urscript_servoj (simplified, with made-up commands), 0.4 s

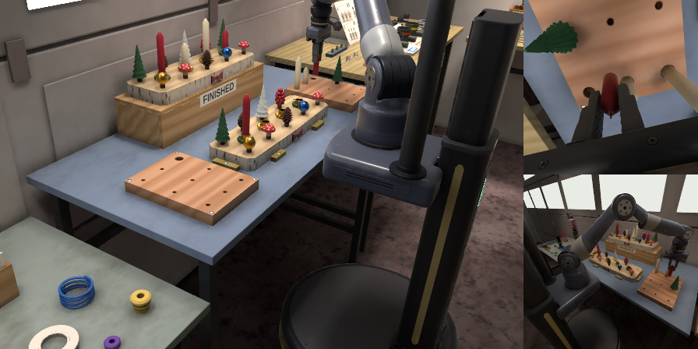R joints 47 56 52 0 71 -46, 464 -440 127, 0 -1 -100, 2 100 -1, 19. Torso joints 522. Base. Camera -281 1282 680, 42 -76 -49, -86 -50 4
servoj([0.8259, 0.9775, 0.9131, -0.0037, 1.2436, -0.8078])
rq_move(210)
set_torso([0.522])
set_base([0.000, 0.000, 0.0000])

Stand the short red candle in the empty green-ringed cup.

servoj([0.7606, 0.7293, 1.3183, -0.0035, 1.0927, -0.7428])
rq_move(255)
